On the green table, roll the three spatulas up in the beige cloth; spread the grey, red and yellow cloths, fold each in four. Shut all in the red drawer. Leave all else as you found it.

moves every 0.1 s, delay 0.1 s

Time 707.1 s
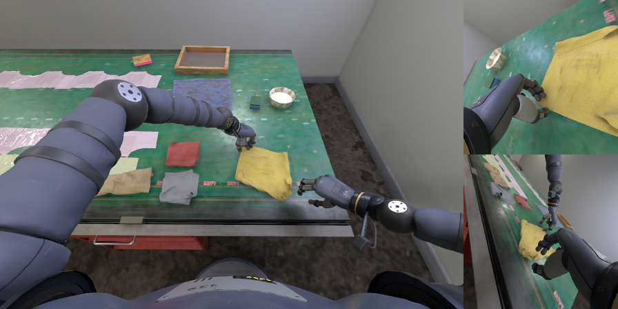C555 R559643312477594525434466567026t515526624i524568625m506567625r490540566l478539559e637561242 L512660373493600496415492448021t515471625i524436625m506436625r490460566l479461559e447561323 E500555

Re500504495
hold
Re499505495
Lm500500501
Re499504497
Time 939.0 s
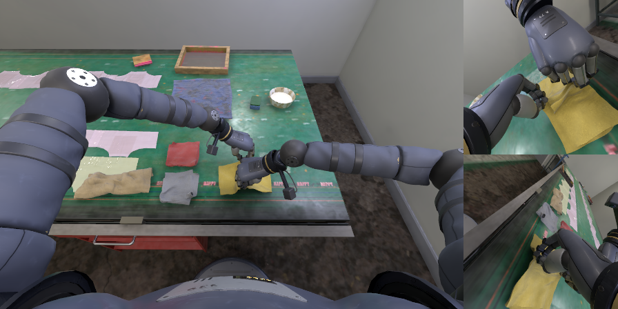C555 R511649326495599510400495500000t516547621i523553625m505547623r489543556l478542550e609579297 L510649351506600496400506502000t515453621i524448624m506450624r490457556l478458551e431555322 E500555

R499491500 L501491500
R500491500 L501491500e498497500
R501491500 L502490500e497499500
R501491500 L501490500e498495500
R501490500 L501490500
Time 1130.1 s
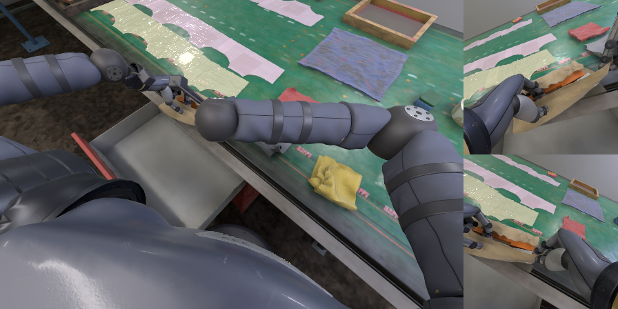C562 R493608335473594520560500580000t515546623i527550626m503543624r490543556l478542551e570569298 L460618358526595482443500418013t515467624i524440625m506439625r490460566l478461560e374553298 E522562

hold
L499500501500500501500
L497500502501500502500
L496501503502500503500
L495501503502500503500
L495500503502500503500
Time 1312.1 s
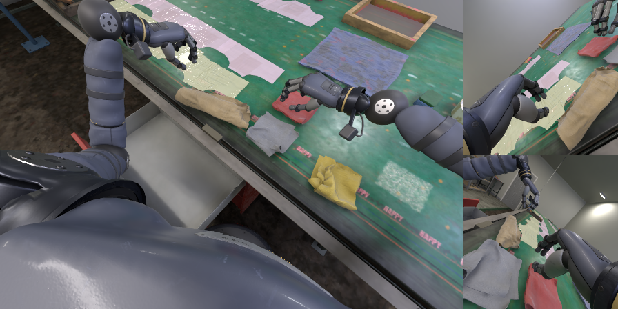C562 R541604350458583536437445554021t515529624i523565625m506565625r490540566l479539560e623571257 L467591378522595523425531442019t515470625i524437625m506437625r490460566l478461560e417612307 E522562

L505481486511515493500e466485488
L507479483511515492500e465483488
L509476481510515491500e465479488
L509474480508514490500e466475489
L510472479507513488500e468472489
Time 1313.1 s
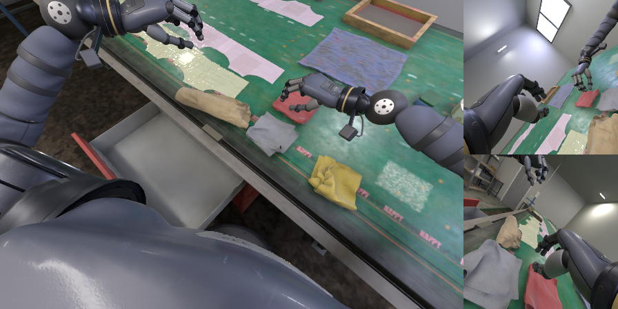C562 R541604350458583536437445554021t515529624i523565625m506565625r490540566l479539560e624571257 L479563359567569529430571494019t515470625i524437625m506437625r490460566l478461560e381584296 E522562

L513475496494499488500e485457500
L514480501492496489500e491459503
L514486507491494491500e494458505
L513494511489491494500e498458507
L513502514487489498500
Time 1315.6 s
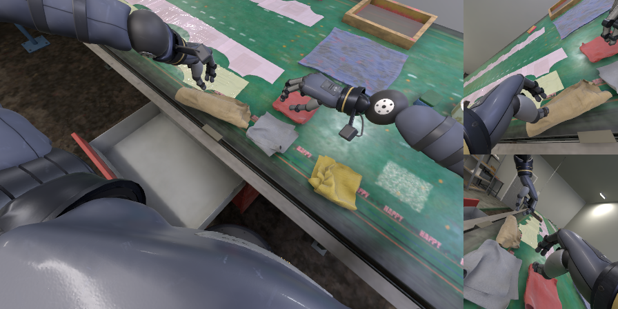C562 R541604350458583536437445554021t515529624i523565625m506565625r490540566l479539560e624571257 L481598364508600504454507411019t515470625i524437625m506437625r490460566l478461560e396518318 E522562

hold
L500502500t500502500i500498500m500498500
L500505500t500510500i500489500m500489500
L501508500499500501500t500518500i500481500m500481500
L501510500t500524500i500476500m500478501
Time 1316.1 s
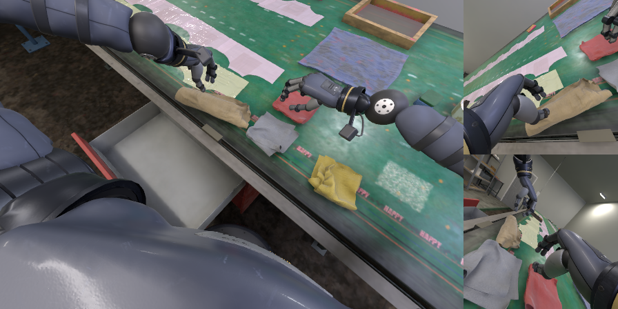C562 R541604350458583536437445554021t515529624i523565625m506565625r490540566l479539560e624571257 L481600364508600504454507411031t515476625i524430625m506430625r490460566l478461560e396518318 E522562

L500511500t500519500i500482500m500482500
L500511500m500490500
L500511500499500501500t500504499
L500511500
L501511500
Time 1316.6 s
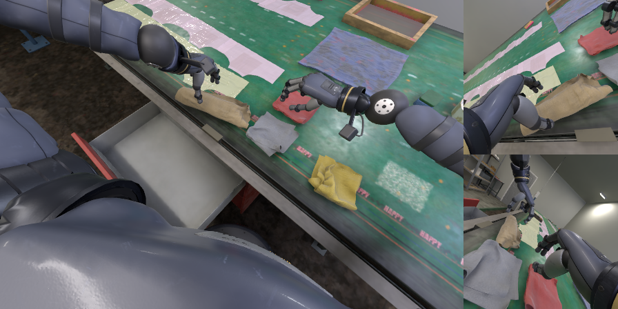C562 R541604350458583536437445554021t515529624i523565625m506565625r490540566l479539560e624571257 L481606364506600502454504411074t515498624i524409626m506409626r490460566l478461560e398521322 E522562

L501510500500500501500
L500508500
L500506500
L500503500499500500500
hold
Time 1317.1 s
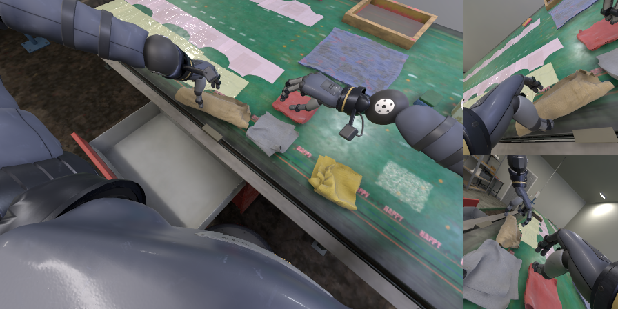C562 R541604350458583536437445554021t515529624i523565625m506565625r490540566l479539560e624571257 L481610364505600502454504411074t515498624i524409626m506409626r490460566l478461560e400522324 E522562

hold
L500503500
L500506500
L500509500
L500511500
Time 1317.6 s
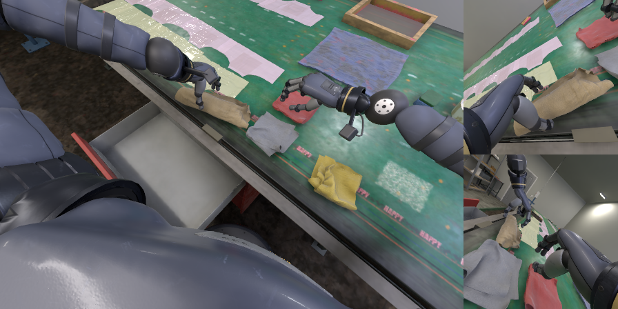C562 R541604350458583536437445554021t515529624i523565625m506565625r490540566l479539560e623571257 L481612364505600501454503411074t515498624i524409626m506409626r490460566l478461560e400523324 E522562

L499513499
L499513500501500500500
L500512500
L500511500e505502505
L500510500e507498505
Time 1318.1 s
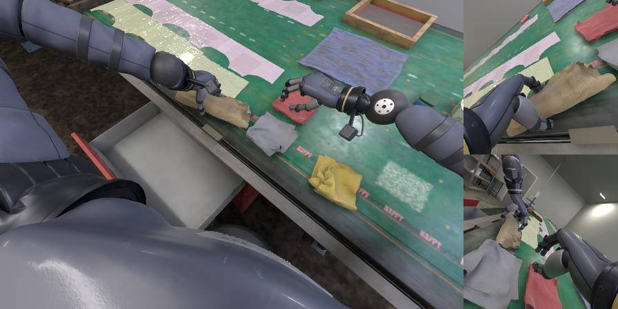C562 R541604350458583536437445554021t515529624i523565625m506565625r490540566l479539560e624571257 L481619364505600502454504411074t515498624i524409626m506409626r490460566l478461560e401527327 E522562

L500507499e505499503
L500504499
L500501500
hold
hold
L500499500500501500500t500494500i500503500m500504500
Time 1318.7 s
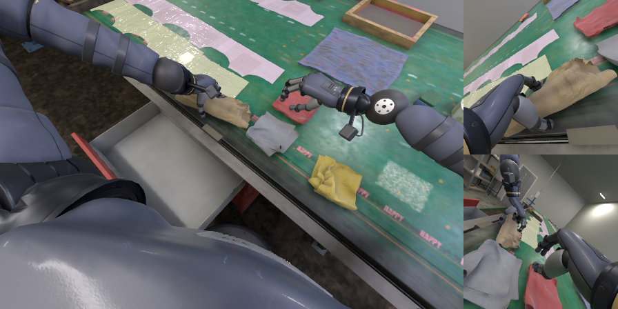C562 R541604350458583536437445554021t515529624i523565625m506565625r490540566l479539560e624571257 L481622364505600502454504411074t515498624i524409626m506409626r490460566l478461560e403527328 E522562

Lt500486500i500511500m500512500
Li500511500m500512500
Lt500488500i500511500m500512500
Lt500490500i500512500m500512500
Lt500491500i500512500m500513500
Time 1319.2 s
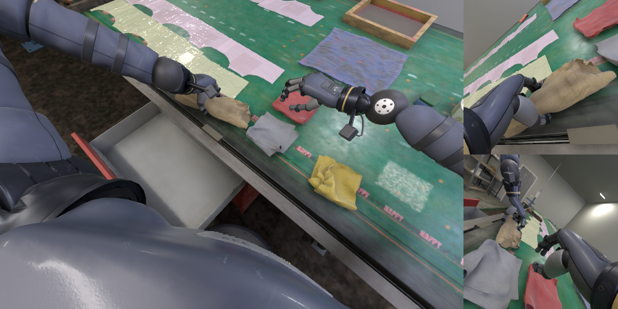C562 R541604350458583536437445554021t515529624i523565625m506565625r490540566l479539560e624571257 L481622364505600502453504412047t515483624i524421626m506423626r490460566l478461560e403527328 E522562

Lt500494500i500513499m500513499
Lt500498499i500503499m500504498
Lt501490498i499506498m499507497r500500499l501499499
Lt501482497i499508498m499509496r500500497l501500497
Lt501481497i499510498l501500497
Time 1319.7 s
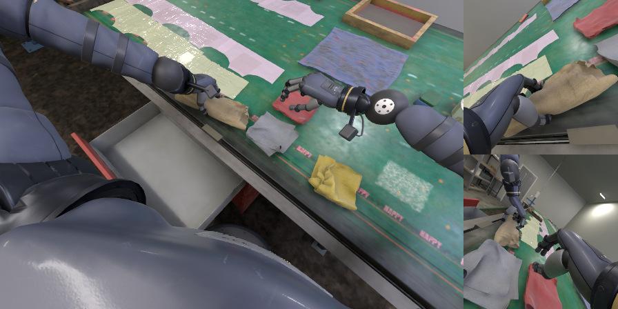C562 R541604350458583536437445554021t515529624i523565625m506565625r490540566l479539560e623571257 L481622364505600502453504412044t515485624i524426625m506427626r490460566l479461559e403527328 E522562

Lr500500497l501500497
Lr500500497l501500497
Lr500500497
Lr500500497l500500498
Lr500499497l500500498
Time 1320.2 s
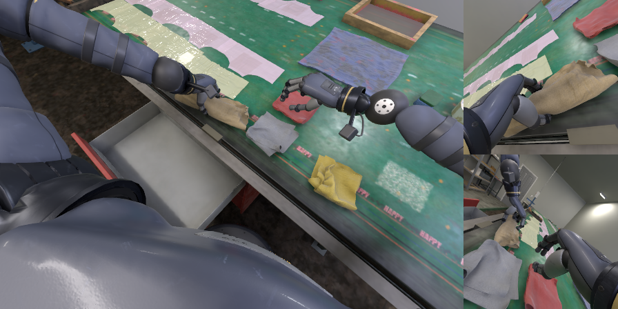C562 R541604350458583536437445554021t515529624i523565625m506565625r490540566l479539560e623571257 L481622364505600502453504412043t515484624i524426625m506427626r490460561l479461554e403527328 E522562

Ll500499498
Lr500499498
Lr500499498l500499499
Ll500499499
Lr499499499
Lr499499499l500499499
hold
L500499500r500498499
L500497499
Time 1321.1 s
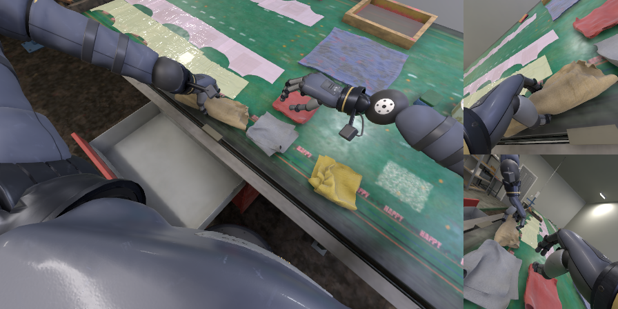C562 R541604350458583536437445554021t515529624i523565625m506565625r490540566l479539560e623571257 L481622364505600502453504412043t515484624i524426625m506427626r490458556l478459551e403527328 E522562

L499495499500500501500
L499493500
L500492499
L500492499
L500492500499499500500
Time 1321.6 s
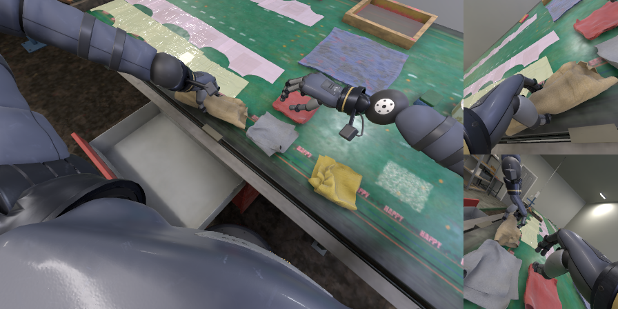C562 R541604350458583536437445554021t515529624i523565625m506565625r490540566l479539560e623571257 L481619364504600502453503412043t515485624i524427625m506427626r490457556l478458551e403525327 E522562

L500492500
L500494500
L500495499
hold
L500499500
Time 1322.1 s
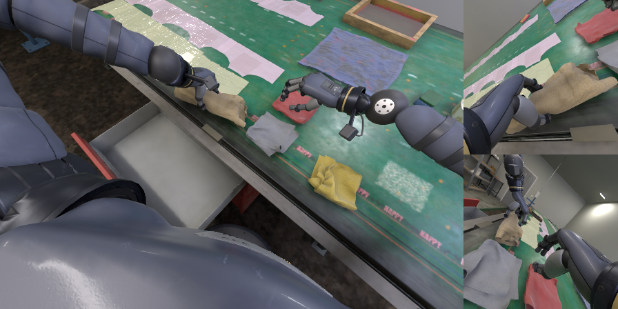C562 R541604350458583536437445554021t515529624i523565625m506565625r490540566l479539560e623571257 L481616364504600501454503411043t515485624i524427625m506427626r490457556l478458551e403522326 E522562

hold
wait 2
L500497499
L499494499500500499500
L498492499500501498500
L498490499499501498500
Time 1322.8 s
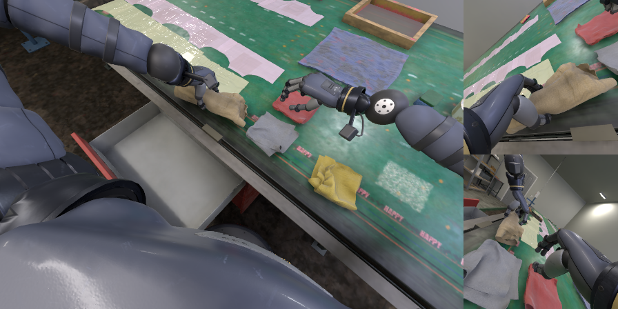C562 R541604350458583536437445554021t515529624i523565625m506565625r490540566l479539560e623571257 L480614364505600501454503411043t515485624i524427625m506427626r490457556l478458551e401521324 E522562

L498489499499501498500
L499489500500501498500
L499491500500501498500
L499493499499501498500
L499497499499500499500
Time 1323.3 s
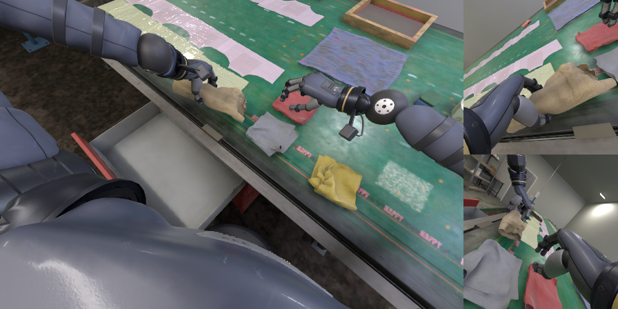C562 R541604350458583536437445554021t515529624i523565625m506565625r490540566l479539560e623571257 L480609364509600500452504412043t515485624i524427625m506427626r490457556l478458551e398519321 E522562

hold
hold
hold
L500499500
L498499498
L494499494500501500500
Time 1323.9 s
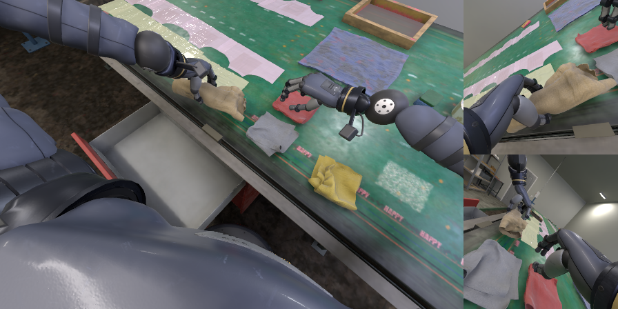C562 R541604350458583536437445554021t515529624i523565625m506565625r490540566l479539560e624571257 L480608363510600499452504412043t515485624i524427625m506427626r490457556l478458551e398519320 E522562

L489499490500502500500
L483499486500502500500
L479499483500503500500
L478500482500503501500
L478500482500503501500e480503475
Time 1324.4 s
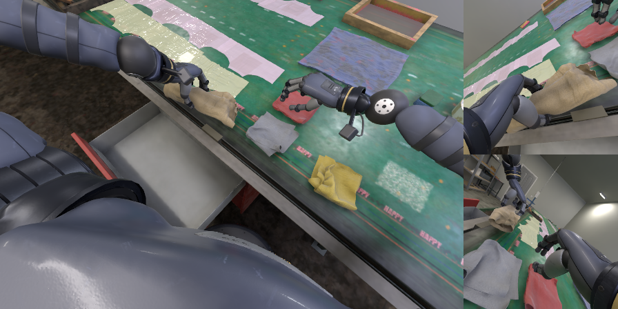C562 R541604350458583536437445554021t515529624i523565625m506565625r490540566l479539560e623571257 L472608357510600499449504414043t515484624i524427625m506427626r490457556l478458551e389522313 E522562

L479499483500504500500e485496474
L479499483500504500500
L478500483500504500500
L476500482499504501500
L473502481499505501500
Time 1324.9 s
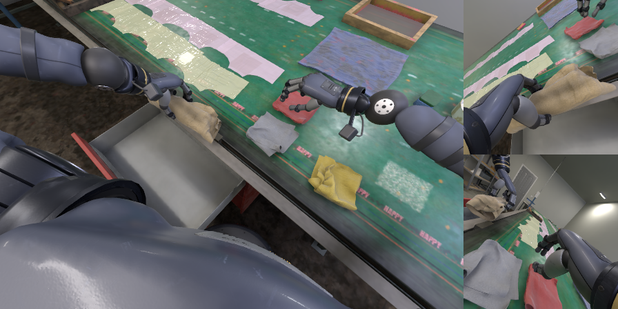C562 R541604350458583536437445554021t515529624i523565625m506565625r490540566l479539560e624571257 L460609348510600499443504418043t515484624i524427625m506427626r490457556l478458551e381519298 E522562

L472504481500505500500
L473505482500505500500
L475506484500505501500
L481508487499504501500
L487509490499503500500
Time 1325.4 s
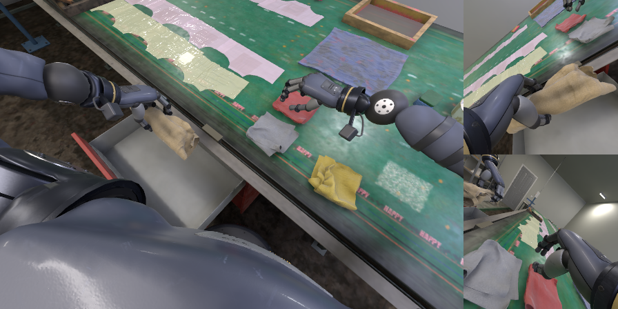C562 R541604350458583536437445554021t515529624i523565625m506565625r490540566l479539560e624571257 L446611338509600498436504424043t515484624i524427625m506427626r490457556l478458551e381508286 E522562

L492512494
L496516497
L497521497500501501500
L498525497
L499529498
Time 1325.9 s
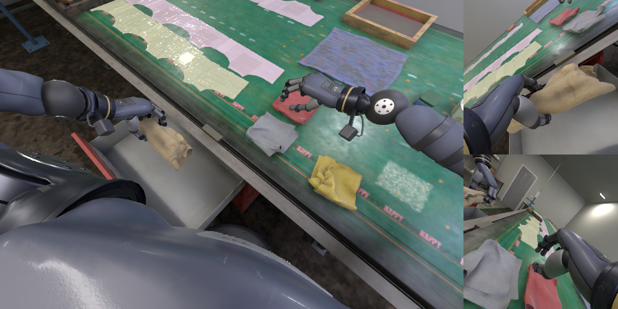C562 R541604350458583536437445554021t515529624i523565625m506565625r490540566l479539560e624571257 L441619335509600497433503426043t515484624i524427625m506427626r490457556l478458551e377515285 E522562

L499531499
L499532498500501500500
L499532499
L499531499
L500530499
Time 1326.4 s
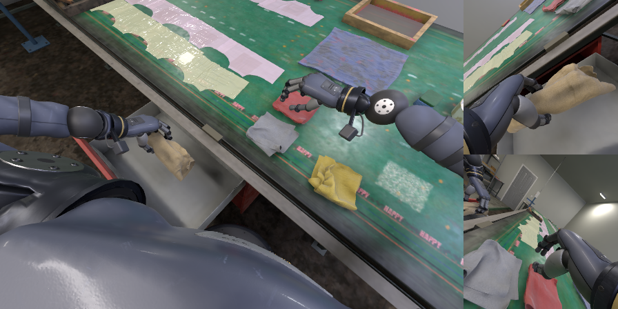C562 R541604350458583536437445554021t515529624i523565625m506565625r490540566l479539560e624571257 L441637334509600497432503426043t515484624i524427625m506427626r490457556l478458551e371534287 E522562

L500529500
L500528500
L501529500
L501529501
L501529501
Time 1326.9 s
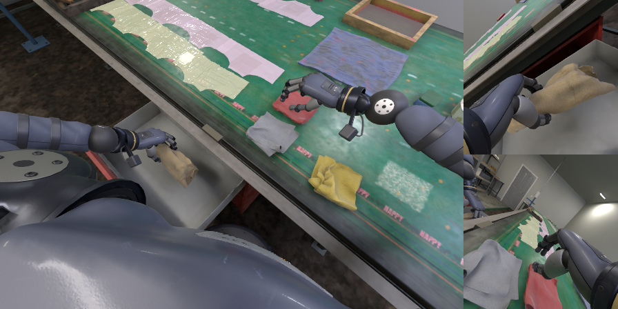C562 R541604350458583536437445554021t515529624i523565625m506565625r490540566l479539560e624571257 L441653334509600497432503426043t515484624i524427625m506427626r490457556l478458551e371549292 E522562

L501529500
L501527501
L502525502
L503522502
L504520504
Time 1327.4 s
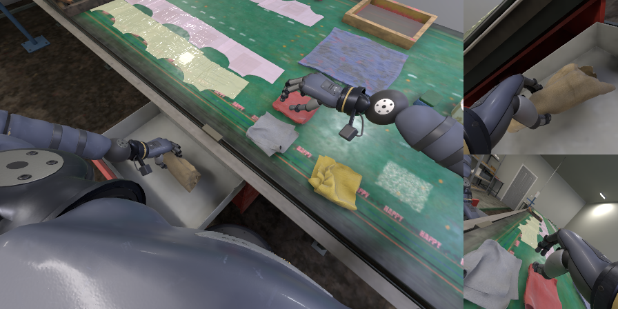C562 R541604350458583536437445554021t515529624i523565625m506565625r490540566l479539560e624571257 L441669335509600497432503426043t515484624i524427625m506427626r490457556l478458551e376559301 E522562

L509517510
L514514515501500501500
L514510515
L511506511501500501500
L505502506
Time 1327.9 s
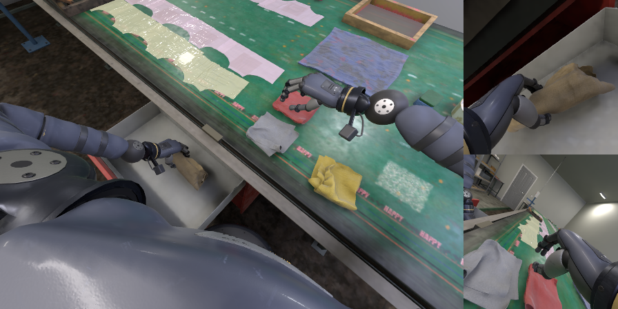C562 R541604350458583536437445554021t515529624i523565625m506565625r490540566l479539560e623571257 L447678341508600497432503427043t515484624i524427625m506427626r490457556l478458551e382567308 E522562

R500500499 L501500501
hold
hold
hold
hold
L501501501
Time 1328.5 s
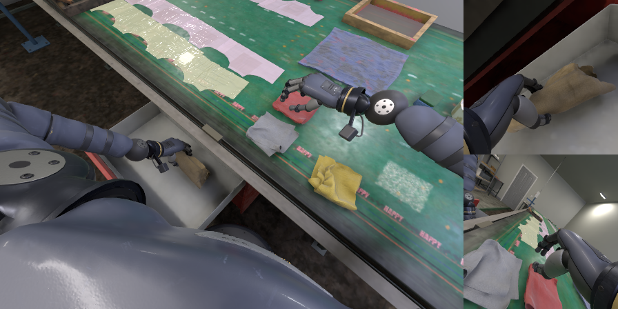C562 R541604350458583536437445554021t515529624i523565625m506565625r490540566l479539560e623571257 L448679342507600498432503426043t515484624i524427625m506427626r490457556l478458551e383568310 E522562

L503503503
L505505505
L506505506501500501500
L506505505e508503509
L504503504
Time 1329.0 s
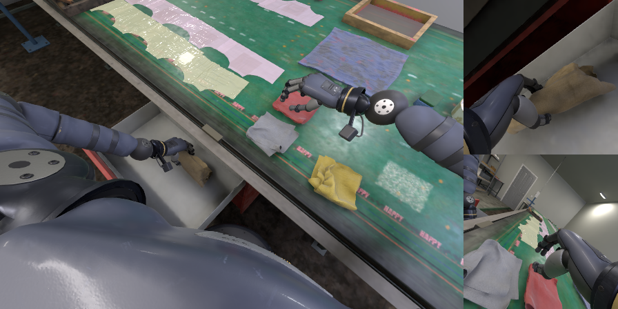C562 R541604350458583536437445554021t515529624i523565625m506565625r490540566l479539560e624571257 L450681344507600499432503427043t515484624i524427625m506427626r490457556l478458551e385570312 E522562

L503501503
hold
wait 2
L500500500
L500502500
L500504500501500501500
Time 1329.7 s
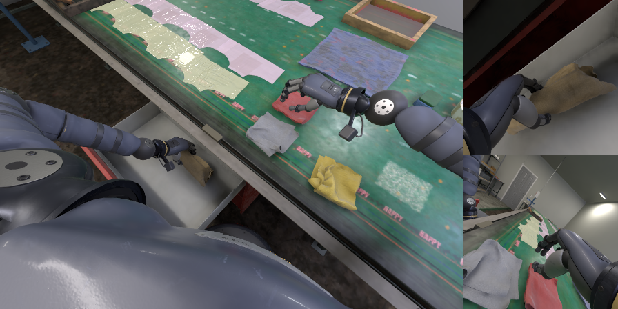C562 R541605350458583536437445554021t515529624i523565625m506565625r490540566l479539560e623571257 L451682345506600499432503426043t515484624i524427625m506427626r490457556l478458551e387571314 E522562

L500504500
L500504500
L501504500
L501504500501500501500
L500504501
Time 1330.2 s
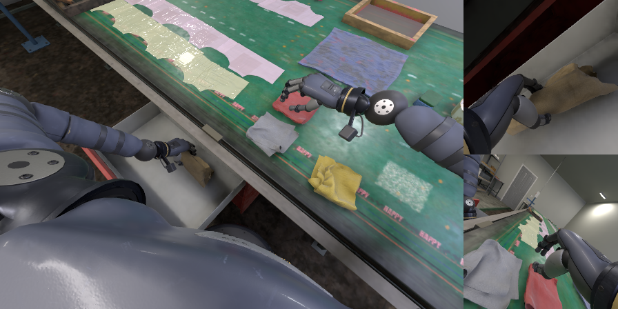C562 R541605350458583536437445554021t515529624i523565625m506565625r490540566l479539560e624571257 L451685346506600500432504426043t515484624i524427625m506427626r490457556l478458551e388573314 E522562

L500503500
L500501500
hold
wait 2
L500500499
L500501499
